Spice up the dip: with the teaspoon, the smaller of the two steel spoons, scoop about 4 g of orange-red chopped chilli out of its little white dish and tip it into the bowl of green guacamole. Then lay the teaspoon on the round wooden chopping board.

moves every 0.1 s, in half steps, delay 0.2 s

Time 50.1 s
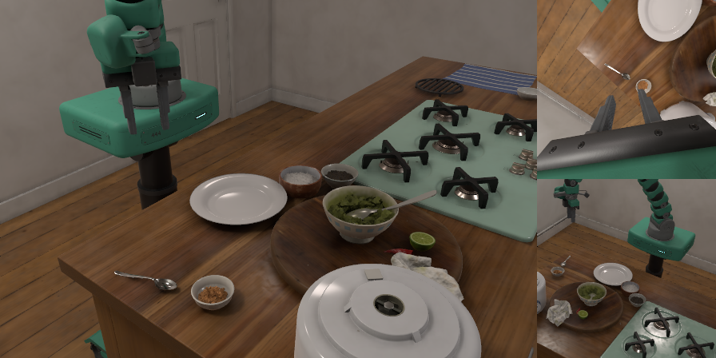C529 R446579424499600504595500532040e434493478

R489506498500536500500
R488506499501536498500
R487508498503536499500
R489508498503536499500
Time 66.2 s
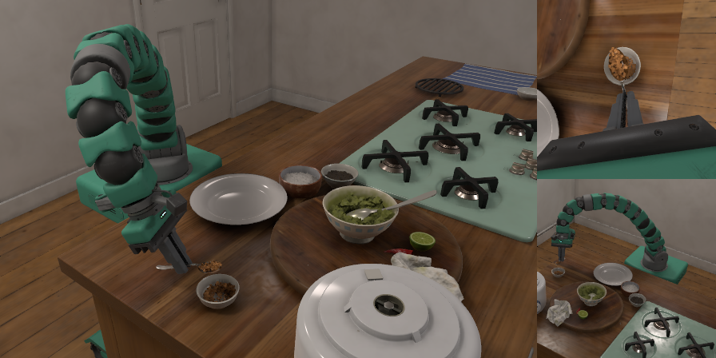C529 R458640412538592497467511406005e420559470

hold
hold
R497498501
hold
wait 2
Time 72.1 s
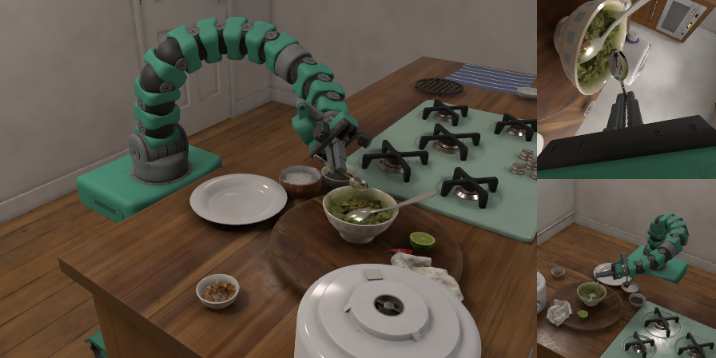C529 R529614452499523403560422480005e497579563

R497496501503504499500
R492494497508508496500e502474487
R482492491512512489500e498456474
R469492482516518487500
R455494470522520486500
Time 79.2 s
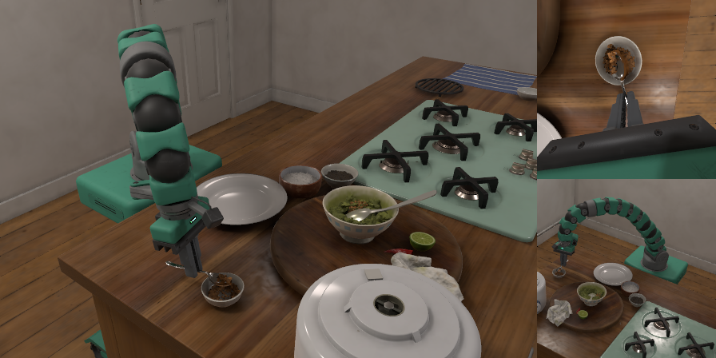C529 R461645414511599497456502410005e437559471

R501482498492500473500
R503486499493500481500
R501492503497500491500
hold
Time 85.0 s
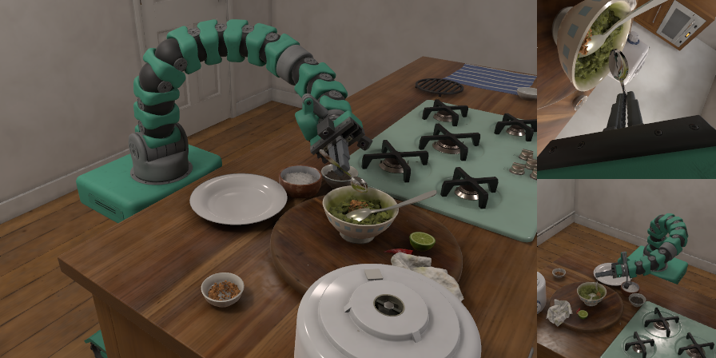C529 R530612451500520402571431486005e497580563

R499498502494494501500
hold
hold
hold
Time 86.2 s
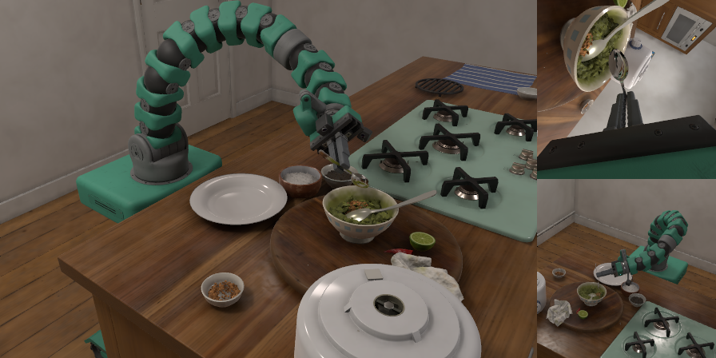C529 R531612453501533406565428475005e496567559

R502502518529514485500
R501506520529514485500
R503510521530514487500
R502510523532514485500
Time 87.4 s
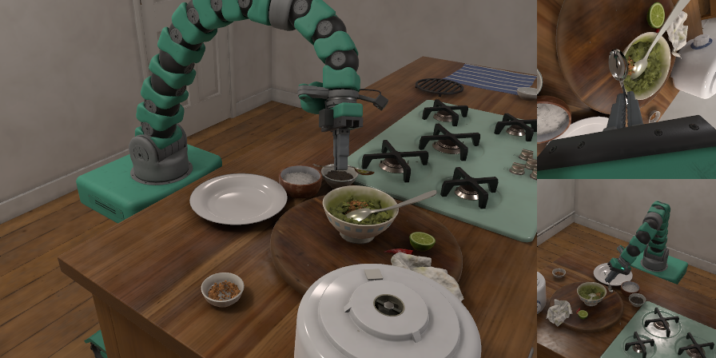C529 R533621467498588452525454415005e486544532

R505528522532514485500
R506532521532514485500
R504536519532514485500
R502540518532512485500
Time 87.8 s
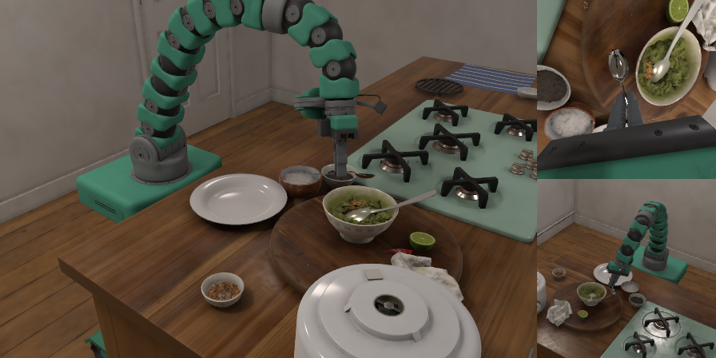C529 R534628472505596473510473404005e482545523

R504544515530512487500
R504546512528512487500e479534445
R503546507516508491500e485532461
R499540502
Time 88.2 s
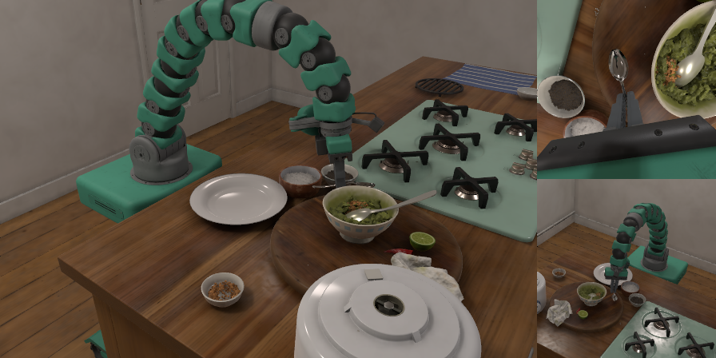C529 R535636476513599493500493400005e478549511

R499528502
R497516501500500500500
R500506500
hold
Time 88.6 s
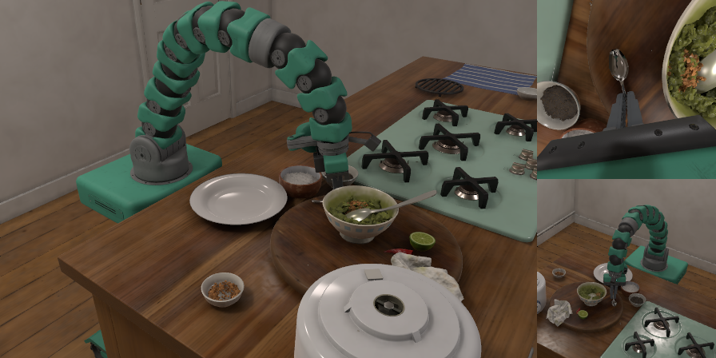C529 R535646477516599500496500400005e477555506

hold
hold
hold
R499498502500500500520
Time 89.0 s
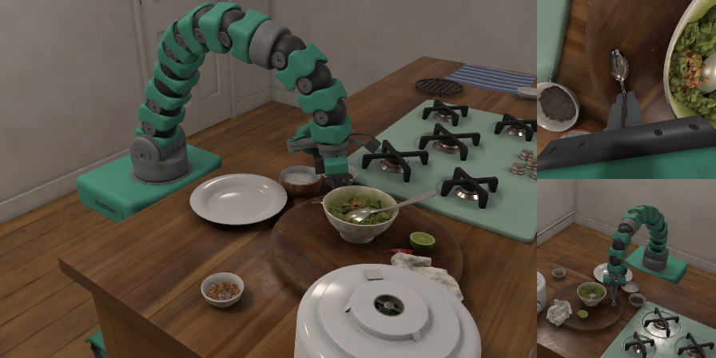C529 R535647477516599500496500400005e477556505

hold
hold
hold
R498496499
R498488499
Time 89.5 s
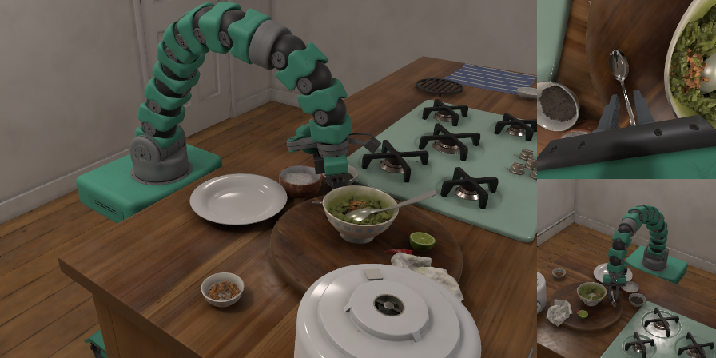C529 R535647477516599500496500400025e477555505

R499474502
R494454506
R486436510500500500540
R476422518500500500540
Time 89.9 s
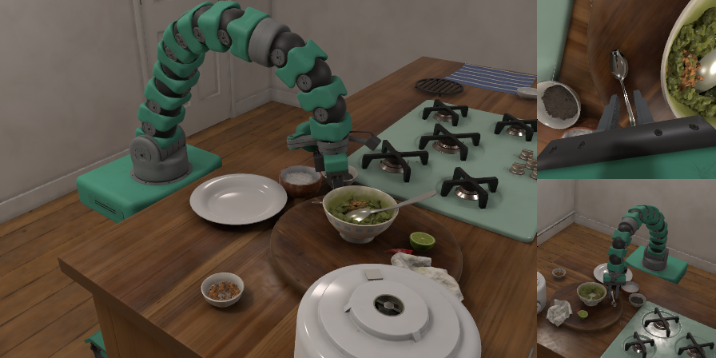C529 R535644477516599500496500400025e477554506

R468420522500500500540
R463428526500500500521
R465442527
R473462523
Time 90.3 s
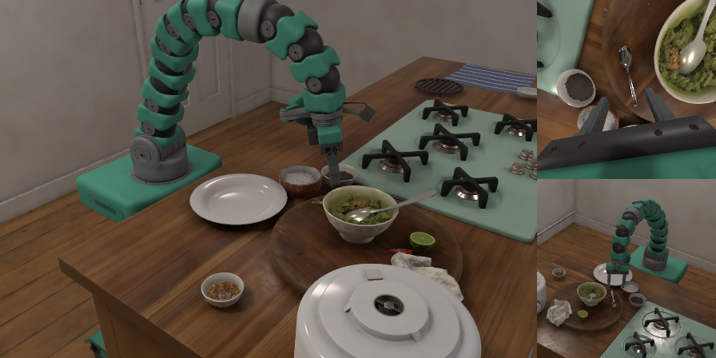C529 R530629480517599499496500400065e470545511

R481476514
R491488506
hold
R499498502
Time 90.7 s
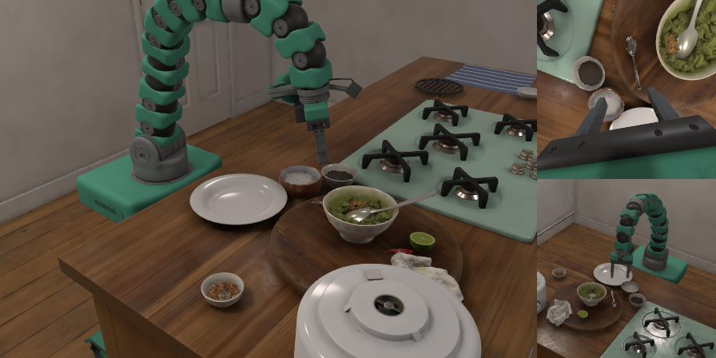C529 R524620485517599499496500400070e463539516

hold
hold
hold
hold
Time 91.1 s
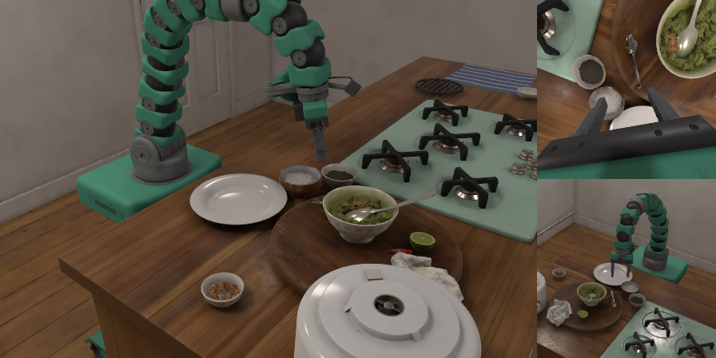C529 R524619485517599499496500400070e463539516

hold
hold
hold
hold
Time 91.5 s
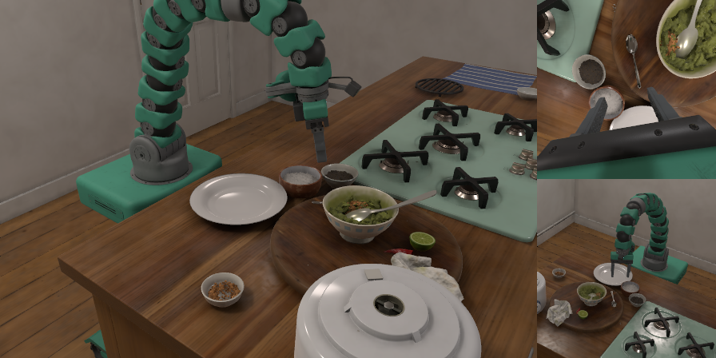C529 R524619485516599499496500400070e463539516

hold
hold
hold
hold
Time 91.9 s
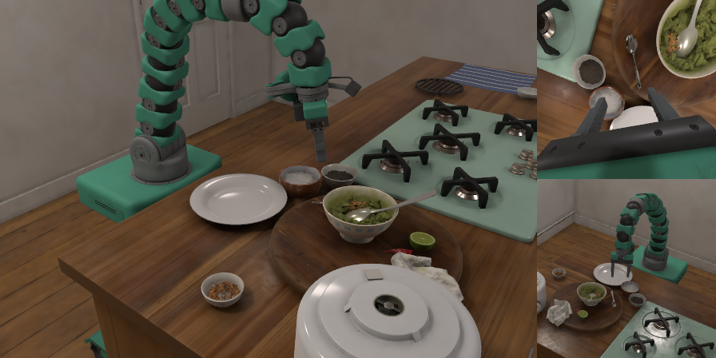C529 R524619485516599499496500400070e463539516

done
